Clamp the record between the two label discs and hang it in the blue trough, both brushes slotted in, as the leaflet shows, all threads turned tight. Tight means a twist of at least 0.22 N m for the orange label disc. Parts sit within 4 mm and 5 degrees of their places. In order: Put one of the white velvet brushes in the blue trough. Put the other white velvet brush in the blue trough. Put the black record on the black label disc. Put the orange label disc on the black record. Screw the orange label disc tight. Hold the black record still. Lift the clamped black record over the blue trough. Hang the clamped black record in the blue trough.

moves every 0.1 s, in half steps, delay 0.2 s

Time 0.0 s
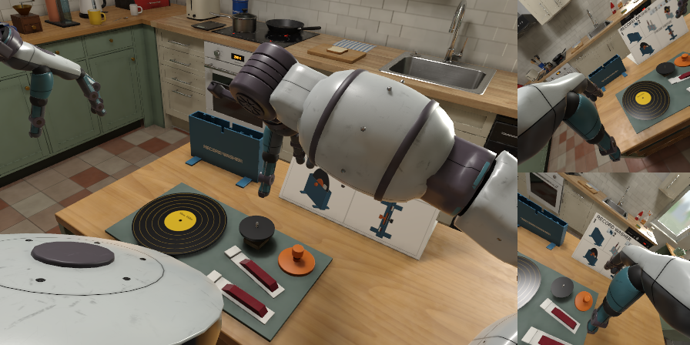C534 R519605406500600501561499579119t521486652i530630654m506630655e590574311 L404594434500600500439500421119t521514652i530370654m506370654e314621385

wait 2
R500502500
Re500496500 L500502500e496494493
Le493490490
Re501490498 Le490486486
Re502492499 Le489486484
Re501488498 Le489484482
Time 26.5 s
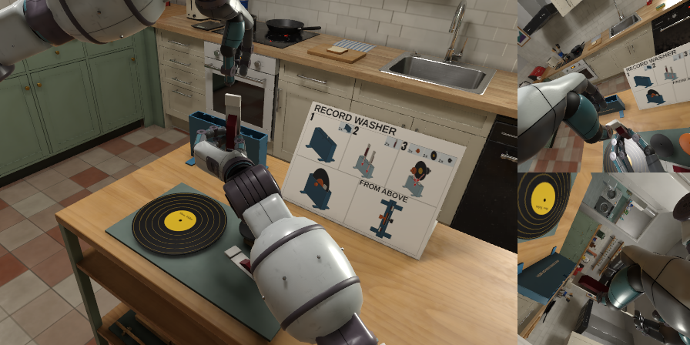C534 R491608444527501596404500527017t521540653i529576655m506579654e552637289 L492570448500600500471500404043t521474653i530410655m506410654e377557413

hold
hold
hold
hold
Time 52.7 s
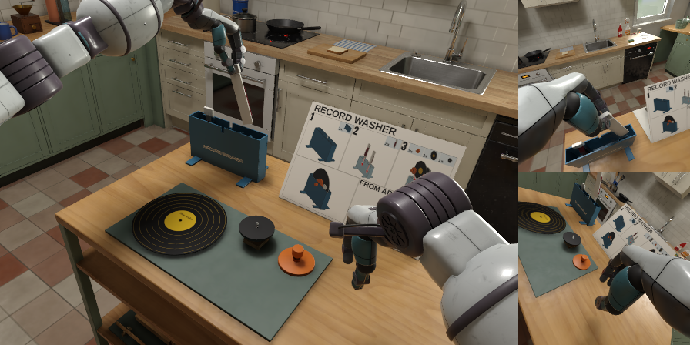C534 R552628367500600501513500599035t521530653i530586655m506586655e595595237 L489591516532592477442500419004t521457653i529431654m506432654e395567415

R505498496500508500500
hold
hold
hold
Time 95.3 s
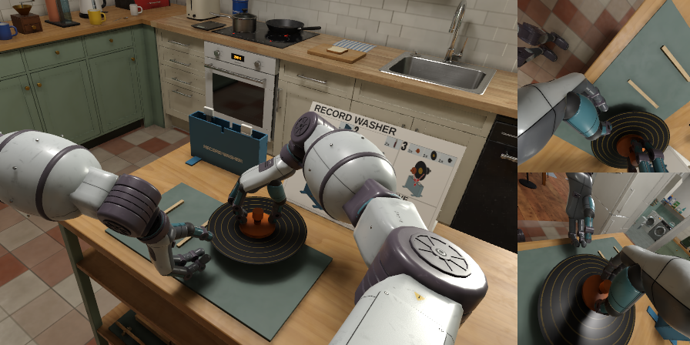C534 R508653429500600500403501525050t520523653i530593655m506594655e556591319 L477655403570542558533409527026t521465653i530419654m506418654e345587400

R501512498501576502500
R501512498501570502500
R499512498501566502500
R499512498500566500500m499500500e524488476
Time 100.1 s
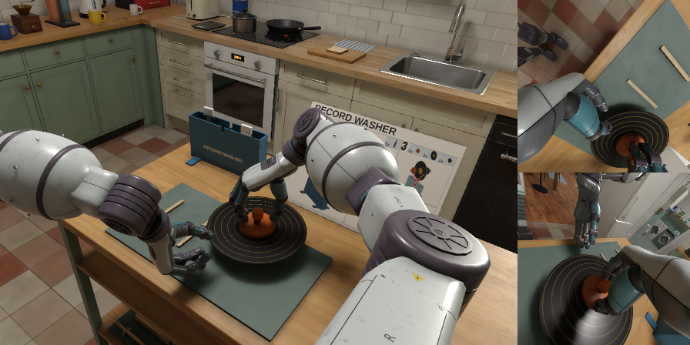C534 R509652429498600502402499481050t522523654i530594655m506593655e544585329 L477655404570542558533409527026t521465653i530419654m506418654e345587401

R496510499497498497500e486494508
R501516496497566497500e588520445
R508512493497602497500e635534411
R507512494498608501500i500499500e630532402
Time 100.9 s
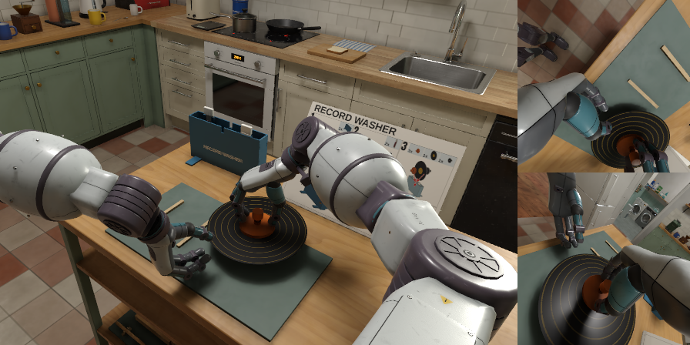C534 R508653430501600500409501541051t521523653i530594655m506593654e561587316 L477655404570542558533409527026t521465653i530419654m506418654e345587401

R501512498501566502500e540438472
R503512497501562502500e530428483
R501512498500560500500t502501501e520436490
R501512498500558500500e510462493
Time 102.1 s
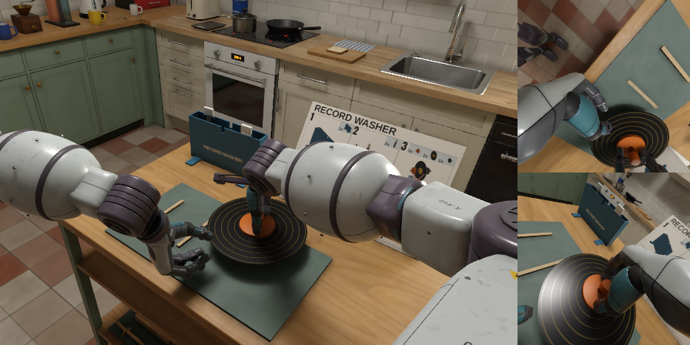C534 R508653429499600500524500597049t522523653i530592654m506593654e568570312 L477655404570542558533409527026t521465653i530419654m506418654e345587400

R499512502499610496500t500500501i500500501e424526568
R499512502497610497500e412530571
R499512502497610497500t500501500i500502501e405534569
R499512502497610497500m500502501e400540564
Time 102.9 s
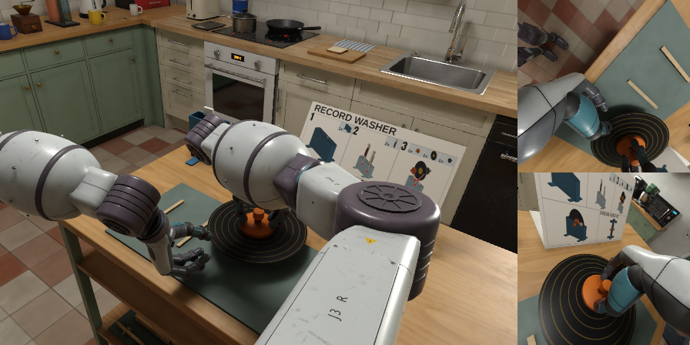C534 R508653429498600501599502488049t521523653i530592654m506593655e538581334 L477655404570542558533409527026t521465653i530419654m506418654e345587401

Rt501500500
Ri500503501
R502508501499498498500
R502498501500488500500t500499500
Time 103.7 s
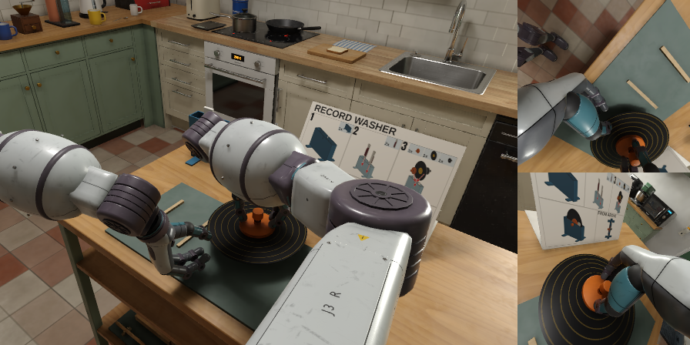C534 R508652430500600500600500510051t522523653i530595655m506594655e543579332 L477655404570542558533409527026t521465653i530419654m506418654e345587401

R501500498501394504500
R502502499501394504500e584478432
R502502499501396504500
R500500500501400504500e565484437
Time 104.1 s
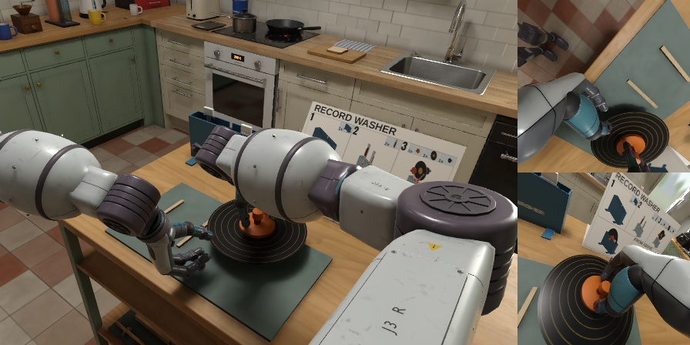C534 R508652429501600499567500575050t522523653i530593654m506593654e560572320 L477655404570542558533409527026t521465653i530419654m506418654e345587400

R501502498501404504500e552480450
R500498500504418505500e536468465
R502498501502430506500
R501498502502438506500
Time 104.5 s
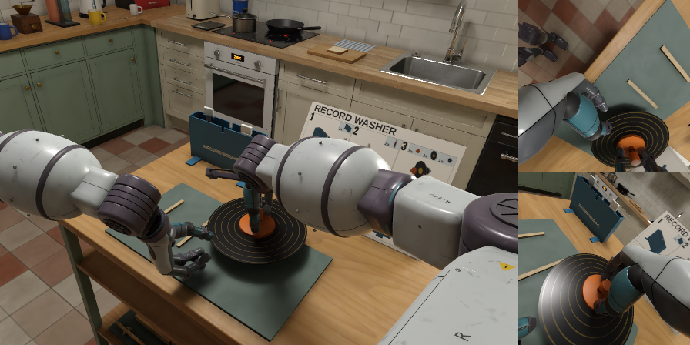C534 R508652429502600500505500600050t522523653i530593654m506593654e570567311 L477655404570542558533409527026t521465653i530419654m506418654e345587401

R502502501501440504500
R501502502501444504500
R501500504501446504500
R499500502499446502500
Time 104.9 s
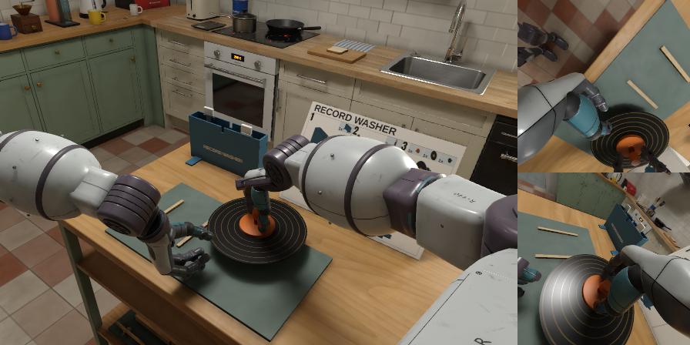C534 R508652429501600501462500593050t522523653i530593654m506593654e571567309 L477655404570542558533409527026t521465653i530419654m506418654e345587401

R501500502499442502500e487574504
R499500502499438502500
R500504500499434502500
R499500502500428500500
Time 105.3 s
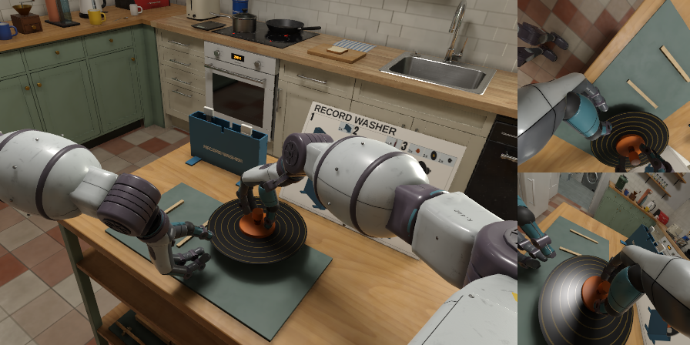C534 R508652429500600500428500570050t522523653i530593654m506593654e569580309 L477655404570542558533409527026t521465653i530419654m506418654e345587401

R501502502500420500500
R499502502498412501500e419512571
R499500502498404499500
R497500503498398499500
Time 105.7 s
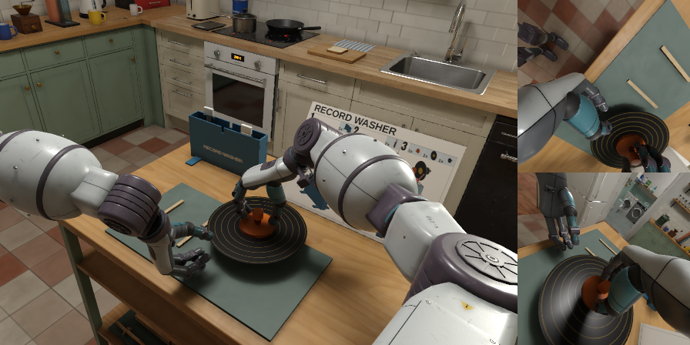C534 R509652429499600502402499520050t522523653i530593654m506593654e558587319 L477655404570542558533409527026t521465653i530419654m506418654e345587401

R496504501497398497500
R496508501497416497500
R498510499497484497500e463492523
R499516496494556495500e569518457
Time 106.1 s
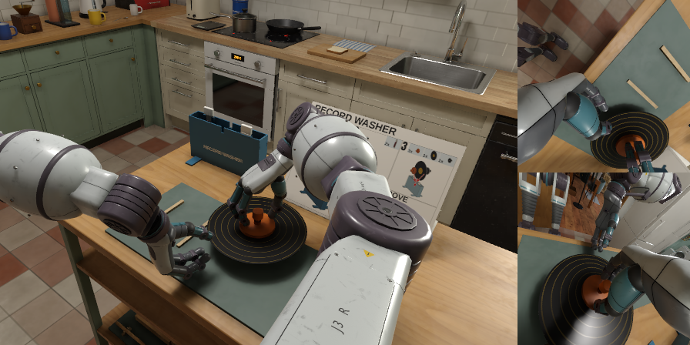C534 R508653430498600502411499454050t522523653i530593654m506593654e532584337 L477655404570542558533409527026t521465653i530419654m506418654e345587401

R508514493495598497500e629532415
R507510494498608501500e632532401
R505510494501602502500e618520403
R501510498501594502500e596506416
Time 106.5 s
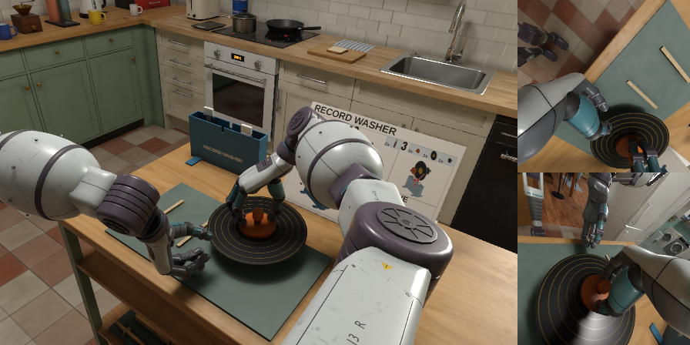C534 R508654429501600500400501506051t520523653i530594654m506594654e551588324 L477655404570542558533409527026t521465653i530419654m506418654e345587400

R500510500501586502500e576492432
R499510498501576502500t502500501i500498501e558480448
R501510498501568502500m500500501e543464462
R501512498501566502500e533446476
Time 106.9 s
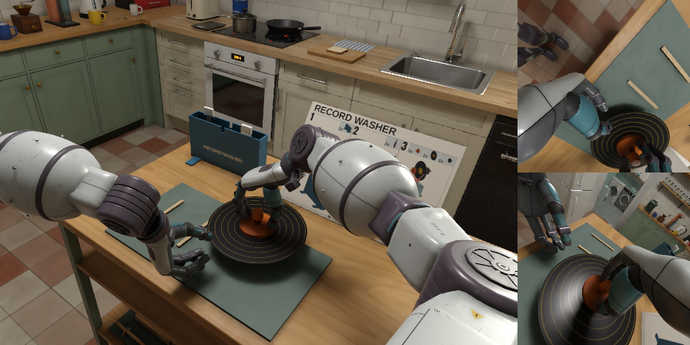C534 R508654429500600500421501562051t521522653i530593654m506593654e566585311 L477655404570542558533409527026t521465653i530419654m506418654e345587401

R501512498501562502500t502501500i500499500e523442485
R499512498500560500500e513450494
R499514498499558498500
R499514498499560498500
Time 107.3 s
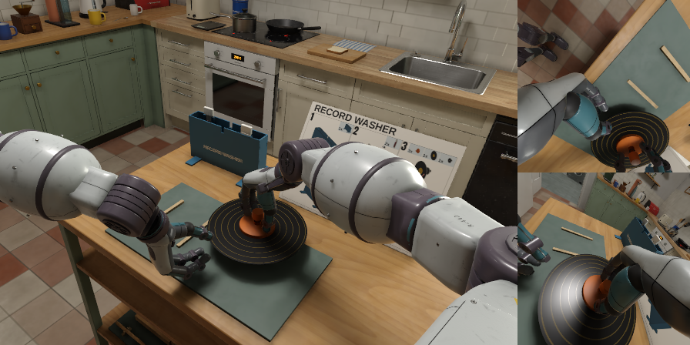C534 R508653429499600500455500590050t521522654i530593655m506593655e571574308 L477655404570542558533409527026t521465653i530419654m506418654e345587400

R499514498498564501500m500501500
R499514498498568501500
R500514500499570498500t501501499i500498499e481512520
R500514500498582499500e468514534
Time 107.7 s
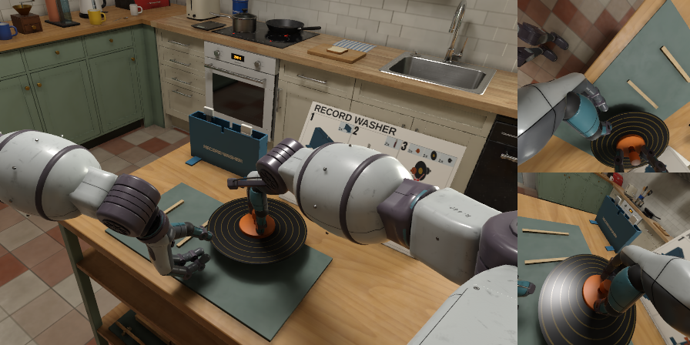C534 R508653429499600500498500600050t522523654i530594655m506594654e571572309 L477655404570542558533409527026t521465653i530419654m506418654e345587401

R500512500498596499500e452518549
R498512501497606497500e435524563
R499512502497610497500e421526571
R499510502497612497500e410530572
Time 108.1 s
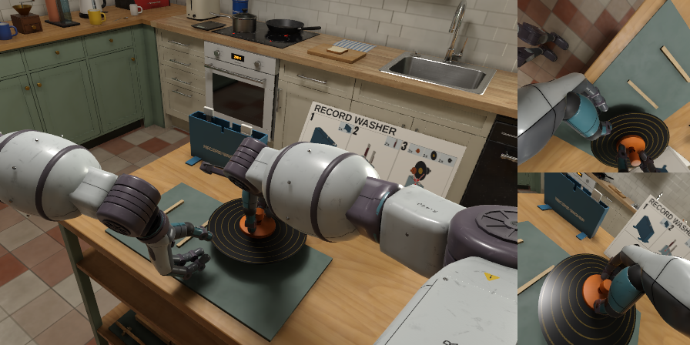C534 R508654429498600501558500581050t522523653i530593654m506594654e563575317 L477655404570542558533409527026t521465653i530419654m506418654e345587401

R499510502497612497500e402534570
R499510502497610497500t500502501m500500501e396538565
R499510502497606497500i500500501e398538557
R498510501497572497500
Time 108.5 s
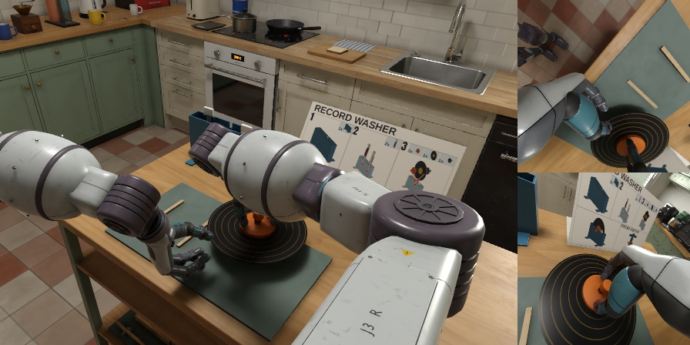C534 R508654429498600501599502516049t522522653i530592654m506593654e545581330 L477655404570542558533409527026t521465653i530419654m506418654e345587401

hold
hold
Rt501500500i500501500
R502510499m500501500
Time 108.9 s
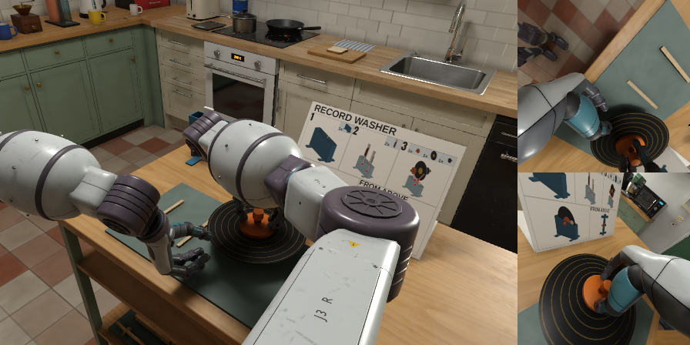C534 R508654429499600501599501485049t521523654i530592655m506593655e537584334 L477655404570542558533409527026t521465653i530419654m506418654e345587401

R501502502500492500500
R501492502500476500500i500502500
R502490501500446500500
R502492499500416500500t499500500e575464457
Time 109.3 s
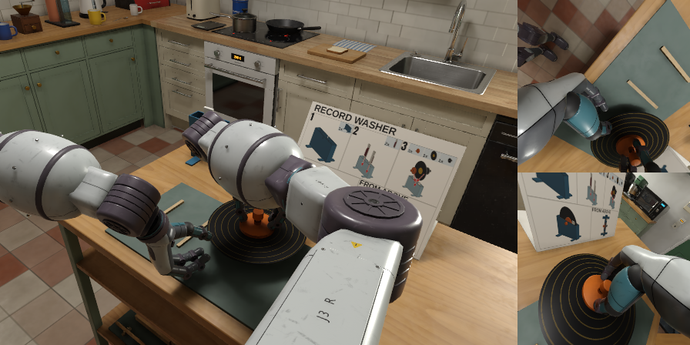C534 R508653429499600500600501493049t522523654i530593655m506594655e539583333 L477655404570542558533409527026t521465653i530419654m506418654e345587401

R503498497500400500500t499499500m500499500e590460445
R501498496502394501500i500499500
R501502498501394504500e588476431
R500502500501394504500
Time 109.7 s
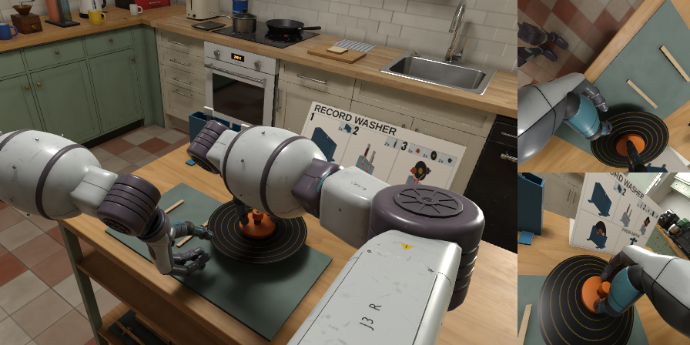C534 R508652429501600499583500556050t521523654i530594655m506593655e555576324 L477655404570542558533409527026t521465653i530419654m506418654e345587401

R501498502501398504500e569480436
R501502498502402506500
R502500499504414505500e540470459
R502498501504426505500
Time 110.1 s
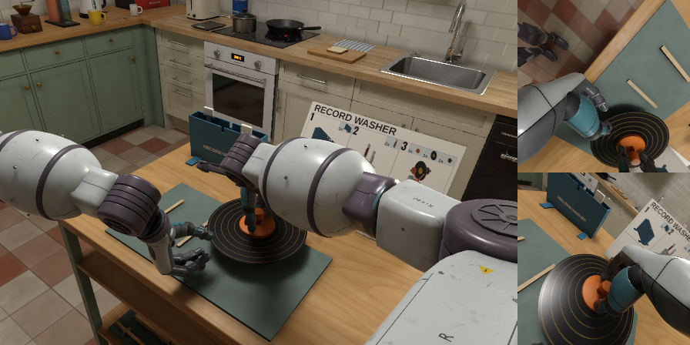C534 R508652429501600499524501597050t521523654i530593655m506593655e568572312 L477655404570542558533409527026t521465653i530419654m506418654e345587401

R501496502501434504500
R500504500499438504500
R501500504501442504500e505508494
R503498503501444504500
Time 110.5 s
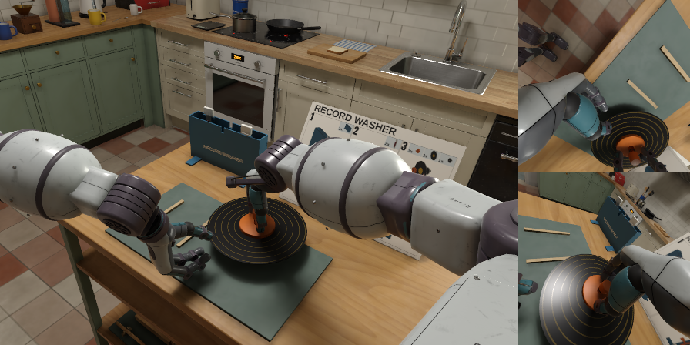C534 R508652429501600500474500597050t521523654i530593655m506593655e571568309 L477655404570542558533409527026t521465653i530419654m506418654e345587400

R502500501499446504500
R501500502499442502500e488572503
R499500502501436502500e476598509
R498504501501434502500e462592519
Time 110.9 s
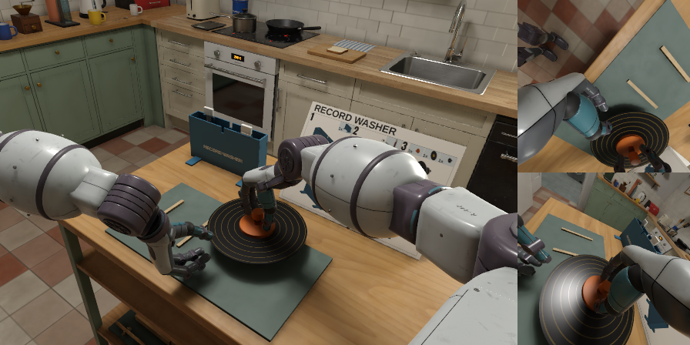C534 R508651429500600501438500578050t521523654i530593655m506593655e571576308 L477655404570542558533409527026t521465653i530419654m506418654e345587401

R501502502498428501500
R501500502498420501500
R497502503498414501500
R497504503498406499500e402492587
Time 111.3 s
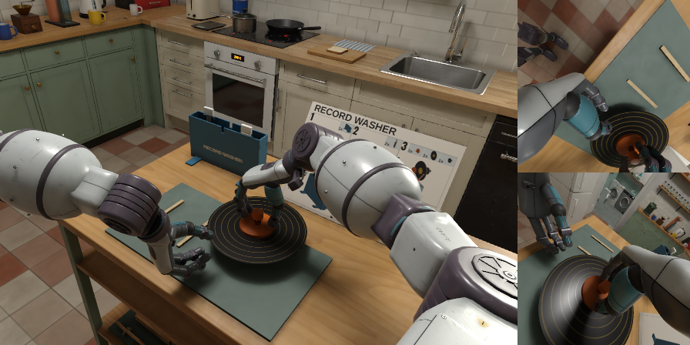C534 R509652429500600501407499537050t521523654i530593655m506593655e561589315 L477655404570542558533409527026t521465653i530419654m506418654e345587401

R499500502499398498500
R499502502499398496500
R498506501497410497500
R496508499495474497500
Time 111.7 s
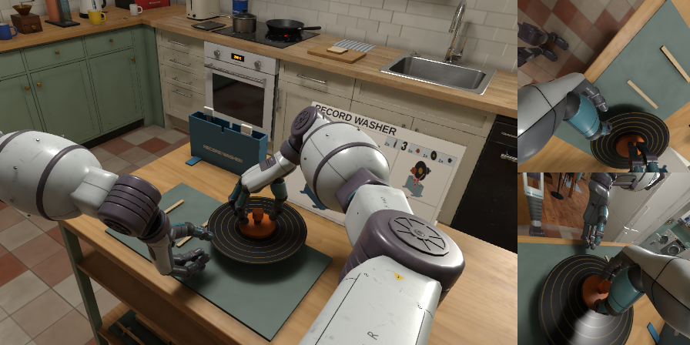C534 R509653429498600502405499468050t521523654i530593655m506593655e540587332 L477655404570542558533409527026t521465653i530419654m506418654e345587401

R498514499494548495500
R507514496496592495500e619536422
R508510493500602500500e629534406
R507510494499600502500t501501500e616528404
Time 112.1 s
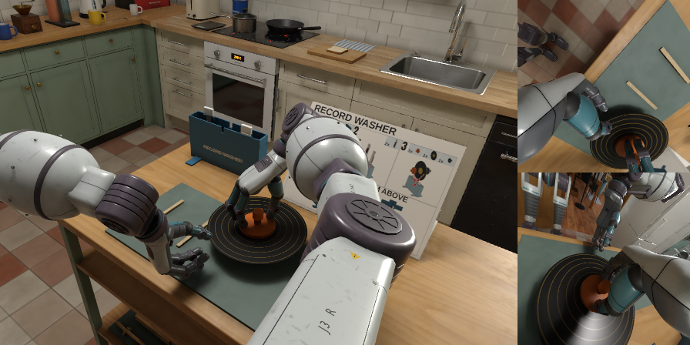C534 R507654430501600500402501482050t520522653i530593655m506593655e542589330 L477655404570542558533409527026t521465653i530419654m506418654e344587401

R502510499499596502500e596518414
R498512501501590502500e578504425
R500512500502580501500t501501500e563492438
R501512498502572501500m500501500
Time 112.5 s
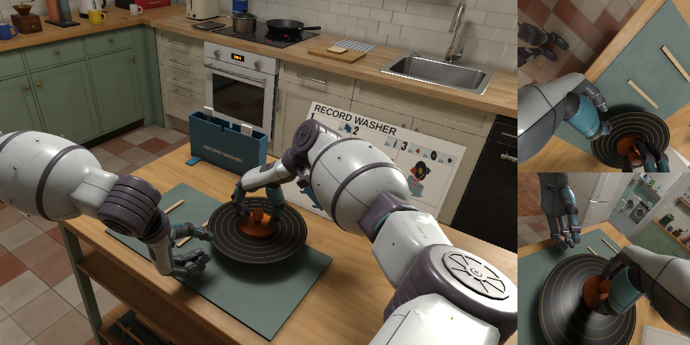C534 R508654429500600499412501548051t521522653i530593655m506592655e562591313 L477655404570542558533409527026t521465653i530419654m506418654e345587401

R501512498501570502500
R500512500501568502500m500501500e528488473
R500512500500566500500t501502500e518494482
R500512500500564500500e510496491
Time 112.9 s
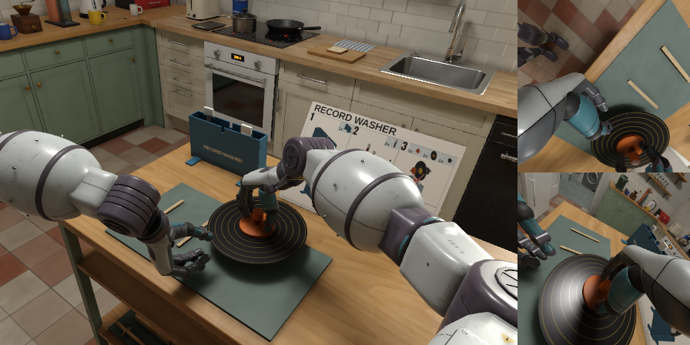C534 R508654429499600500446500584051t521522653i530593655m506593654e570587306 L477655404570542558533409527026t521465653i530419654m506418654e345587401

R500512500499568498500t501503499
R500512500499572498500m499501500
R500512500499576498500
R500512500499584498500i499498500
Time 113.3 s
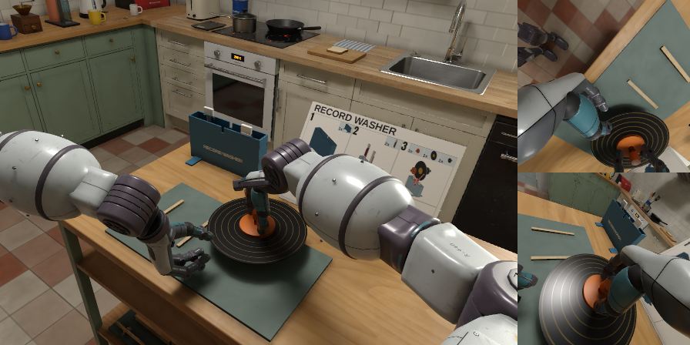C534 R508654429499600500491500600050t521523653i530594655m506594654e571586305 L477655404570542558533409527026t521465653i530419654m506418654e345587401

R500512500499594498500t501501500e455522540
R501512502498602499500e439520557
R501512502497608497500m501500500e424520568
R499510502497610497500i500497499e411526574
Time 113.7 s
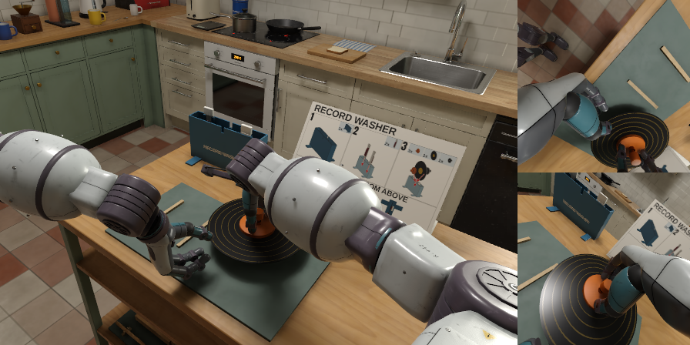C534 R508654429498600501552500585050t522524653i529594655m505594654e564591312 L477655404570542558533409527026t521465653i530419654m506418654e345587400

R499510502496612495500t499500501e400528573
R500510500495612497500m500499501e392526573
R498510501495610497500i500499500m500500501e396490574
R498510501497586497500i500499501e420466561
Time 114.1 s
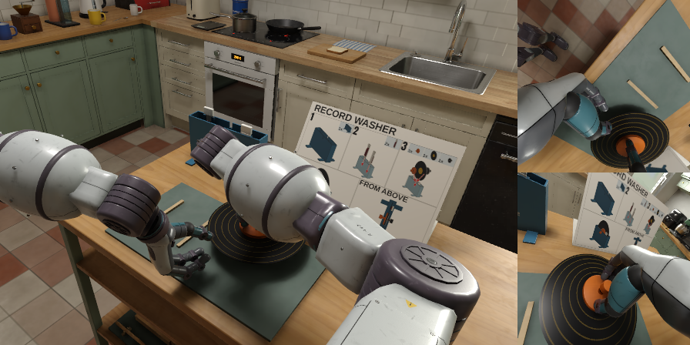C534 R508654429498600501597502524049t521523653i530592654m506593654e546596325 L477655404570542558533409527026t521465653i530419654m506418654e345587401

R498510501497546497500e454474534
hold
Rt500499500
Ri499500500
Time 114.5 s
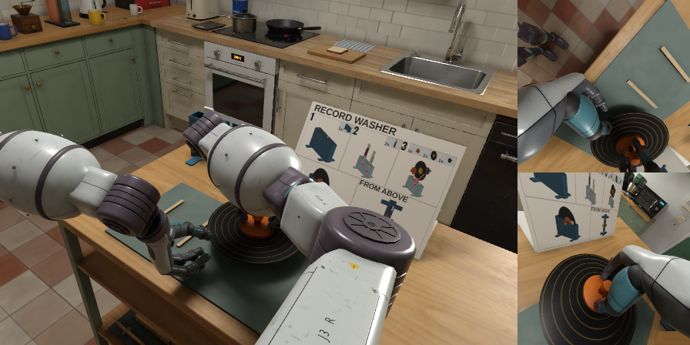C534 R508654429499600501599501485048t521524654i530592655m506593655e536591333 L477655404570542558533409527026t521465653i530419654m506418654e345587400

R500504500499494498500i499500500e504492501
R500494500500484500500i500501500e518470499
R500490500500460500500t499499500e544456487
R502490499500428500500e570454467
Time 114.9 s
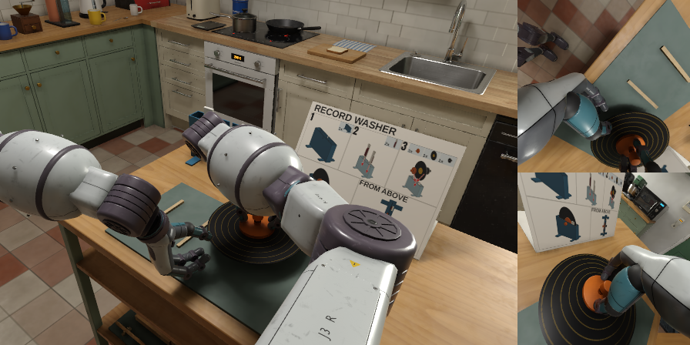C534 R508654429500600500600500491049t522523653i529592655m506593655e537589333 L477655404570542558533409527026t521465653i530419654m506418654e345587400

R501496498501404502500i500501500
R503496497501394502500
R501500498501394502500
R500502500501394504500
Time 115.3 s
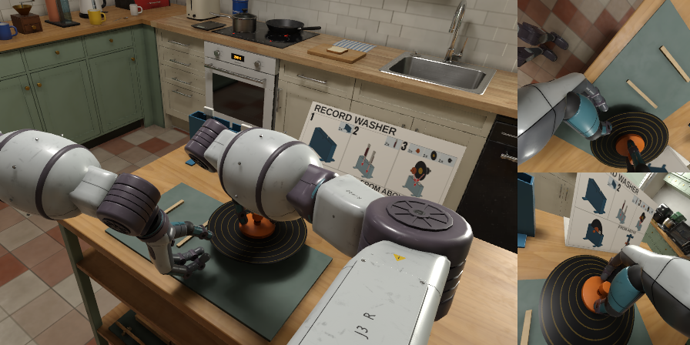C534 R508652429500600500587500550050t521522653i530593655m506593655e553581324 L477655404570542558533409527026t521465653i530419654m506418654e345587401

R500500500501396504500e576488430
R502500499502400506500
R502498499504408505500e548486451
R502500501504420505500
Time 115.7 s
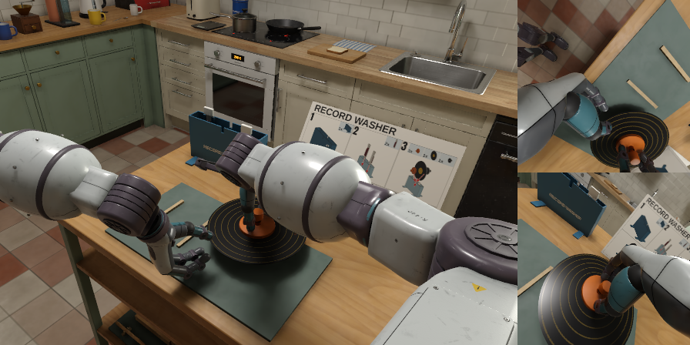C534 R508652429501600499530501595050t521522653i530593655m506593655e567578312 L477655404570542558533409527026t521465653i530419654m506418654e345587401

R501500502501428504500
R501502502501432504500
R501500504501436504500e507500494
R502500501501440504500
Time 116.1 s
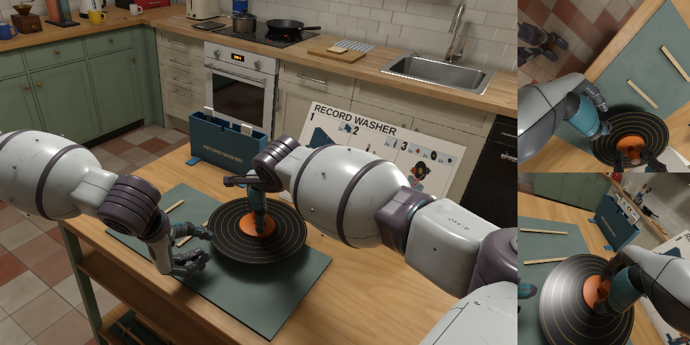C534 R508652429501600500476501597050t521522653i530593655m506593655e572576307 L477655404570542558533409527026t521465653i530419654m506418654e345587401

R501498502501440504500
R501500502499438504500e482532511
R501500502499436502500
R501500502501436502500e467530530
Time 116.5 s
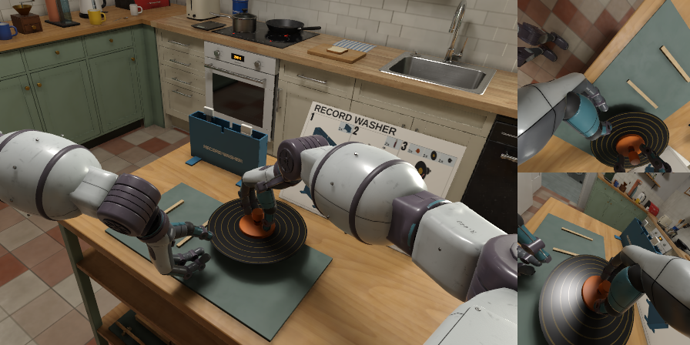C534 R508652429500600501437500578050t521522653i530593655m506593655e571580308 L477655404570542558533409527026t521465653i530419654m506418654e345587401

R499504502498430501500
R499502502498422501500
R497500503498412501500
R499502502498404499500e398498586
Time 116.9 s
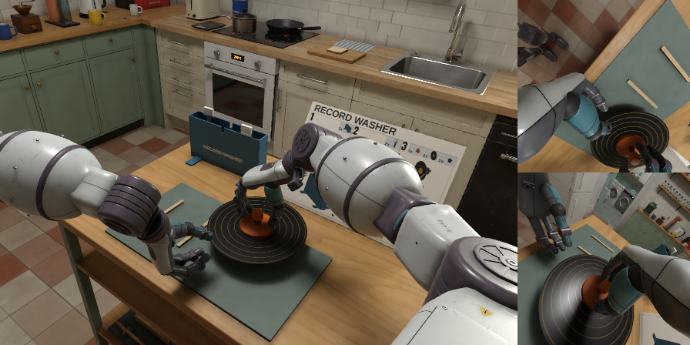C534 R508652429500600501407499537050t521522653i530593655m506593655e562586315 L477655404570542558533409527026t521465653i530419654m506418654e345587401

R499500502498398499500
R499502502499400498500
R496508501497410497500
R498512499497474497500e446490530
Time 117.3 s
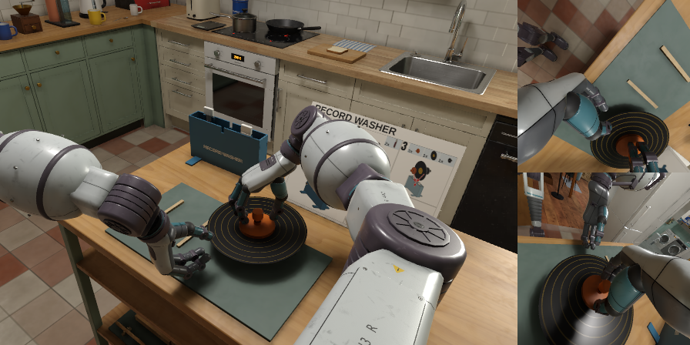C534 R509652430498600502405499469050t521522653i530593655m506593655e540586332 L477655404570542558533409527026t521465653i530419654m506418654e345587401

R495514497495550497500e560514462
R508514493497596497500e628534417
R507510494498608501500t501501500e632536403
R505510494499604502500e618524405
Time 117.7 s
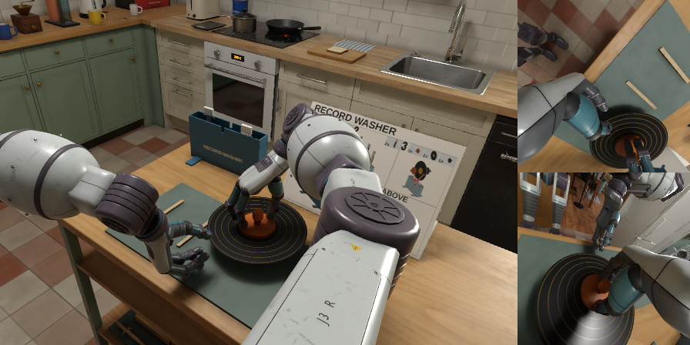C534 R507654430500600501401501484051t520522653i530593654m506593654e543587330 L477655404570542558533409527026t521465653i530419654m506418654e345587400

R501510498499596502500t502501500e598508415
R499510498501586502500m500499500e578494430
R499510498501576502500t502501500i500499500e557482446
R501510498501568502500i500499500e543474461
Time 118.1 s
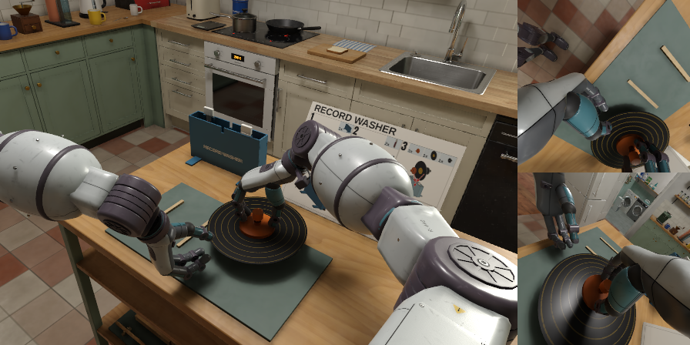C534 R508654429501600500414501550051t521522653i530594655m506593654e564587313 L477655404570542558533409527026t521465653i530419654m506418654e345587401

R499510498501566502500e534464474
R499510498501564502500t502502500e525446485
R499510498500560500500e515444494
R499512498500558500500e506458500
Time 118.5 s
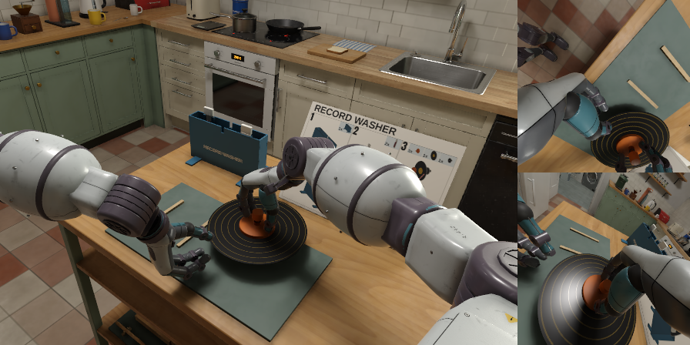C534 R508654429499600500446500584051t521522653i530594655m506593654e571579308 L477655404570542558533409527026t521465653i530419654m506418654e345587401

R499512498500558500500
R499512498499562498500i501499500m500501500
R500512500498566499500
R501512502500572500500t502502499
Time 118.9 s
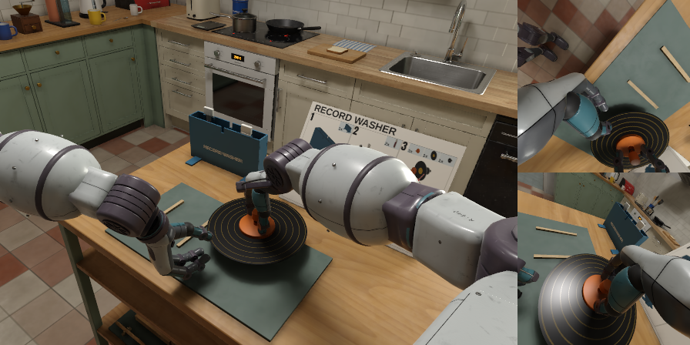C534 R508654429499600500484500599050t521523653i530594655m506593654e572572308 L477655404570542558533409527026t521465653i530419654m506418654e345587401

R498512501499582498500e470518532
R498512501498596499500e454516549
R499510502497606497500t501501500i499498500e437518562
R499510502497610497500t500500501m500500501e422526568
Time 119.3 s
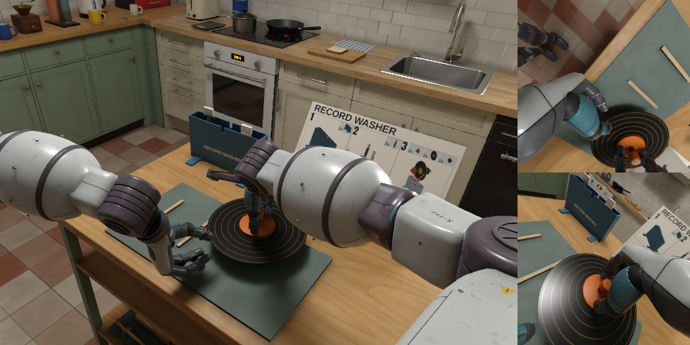C534 R508654429498600501541500591049t523524652i531594655m506594654e566575313 L477655404570542558533409527026t521465653i530419654m506418654e345587401

R499510502497610497500m500500501e410530572
R501510502497610497500t499501501e402532570
R499510502497610497500t499501500e397536567
R499510502497608497500e394538560
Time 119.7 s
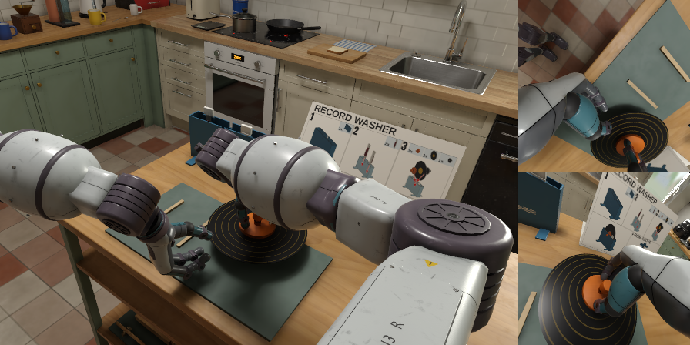C534 R508654429498600501593502537049t522523653i530592654m506592654e551581326 L477655404570542558533409527026t521465653i530419654m506418654e345587401

R498510501497576497500t500501500
R498510501497534497500i499501501m500501501
hold
Rt501500500
